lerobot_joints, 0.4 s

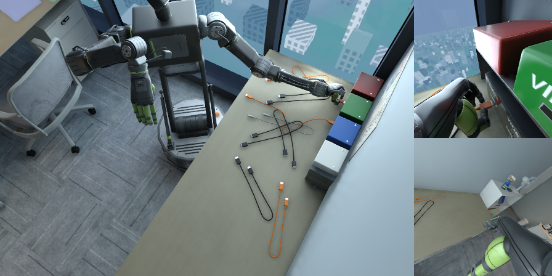R joints 123 19 -77 79 -96 101 -121, 501 -50 525, 0 0 -100, 100 0 0, 96, tips 15 -12 123, 21 106 124, 4 106 125, -13 107 122, -28 104 102. L joints 17 38 45 56 -27 -68 102, 279 816 23, 29 38 -88, 77 -64 -2, 5, tips 17 -32 108, 18 -57 110, 6 -45 63, -10 -43 56, -22 -42 51. Torso joints 473. Base. Camera 1150 161 1526, -45 -3 -89, 10 99 -8
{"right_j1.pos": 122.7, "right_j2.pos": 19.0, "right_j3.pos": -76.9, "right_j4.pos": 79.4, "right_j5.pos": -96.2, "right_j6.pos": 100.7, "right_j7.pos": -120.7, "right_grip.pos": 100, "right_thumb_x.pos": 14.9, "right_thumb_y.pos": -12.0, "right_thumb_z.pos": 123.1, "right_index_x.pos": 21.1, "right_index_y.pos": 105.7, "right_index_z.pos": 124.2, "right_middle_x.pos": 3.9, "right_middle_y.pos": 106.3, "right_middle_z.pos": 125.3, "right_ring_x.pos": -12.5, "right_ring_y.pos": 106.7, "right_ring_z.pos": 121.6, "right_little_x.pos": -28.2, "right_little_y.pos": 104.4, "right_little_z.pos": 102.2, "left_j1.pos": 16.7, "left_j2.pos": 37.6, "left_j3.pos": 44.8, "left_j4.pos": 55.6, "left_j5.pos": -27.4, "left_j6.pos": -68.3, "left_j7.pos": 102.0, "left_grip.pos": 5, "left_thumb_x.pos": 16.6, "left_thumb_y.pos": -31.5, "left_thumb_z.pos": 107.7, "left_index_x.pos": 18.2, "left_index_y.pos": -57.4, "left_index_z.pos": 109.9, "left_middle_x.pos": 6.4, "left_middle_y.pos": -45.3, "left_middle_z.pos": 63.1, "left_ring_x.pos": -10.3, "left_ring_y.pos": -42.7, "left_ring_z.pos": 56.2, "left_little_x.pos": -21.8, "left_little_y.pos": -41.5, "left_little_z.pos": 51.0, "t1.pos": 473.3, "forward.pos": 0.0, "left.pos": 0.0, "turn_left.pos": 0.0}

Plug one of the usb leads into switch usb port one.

{"right_j1.pos": 122.6, "right_j2.pos": 18.8, "right_j3.pos": -77.0, "right_j4.pos": 79.0, "right_j5.pos": -96.3, "right_j6.pos": 100.6, "right_j7.pos": -120.9, "right_grip.pos": 100, "right_thumb_x.pos": 14.9, "right_thumb_y.pos": -12.0, "right_thumb_z.pos": 123.1, "right_index_x.pos": 21.1, "right_index_y.pos": 105.6, "right_index_z.pos": 124.3, "right_middle_x.pos": 3.9, "right_middle_y.pos": 106.3, "right_middle_z.pos": 125.3, "right_ring_x.pos": -12.6, "right_ring_y.pos": 106.7, "right_ring_z.pos": 121.6, "right_little_x.pos": -28.2, "right_little_y.pos": 104.3, "right_little_z.pos": 102.2, "left_j1.pos": 22.3, "left_j2.pos": 39.5, "left_j3.pos": 42.4, "left_j4.pos": 48.1, "left_j5.pos": -31.0, "left_j6.pos": -68.4, "left_j7.pos": 107.3, "left_grip.pos": 0, "left_thumb_x.pos": 19.4, "left_thumb_y.pos": -54.6, "left_thumb_z.pos": 91.7, "left_index_x.pos": 24.7, "left_index_y.pos": -30.3, "left_index_z.pos": 87.4, "left_middle_x.pos": 6.5, "left_middle_y.pos": -45.3, "left_middle_z.pos": 63.0, "left_ring_x.pos": -10.6, "left_ring_y.pos": -42.9, "left_ring_z.pos": 56.0, "left_little_x.pos": -21.0, "left_little_y.pos": -40.8, "left_little_z.pos": 51.5, "t1.pos": 473.3, "forward.pos": 0.0, "left.pos": 0.0, "turn_left.pos": 0.0}
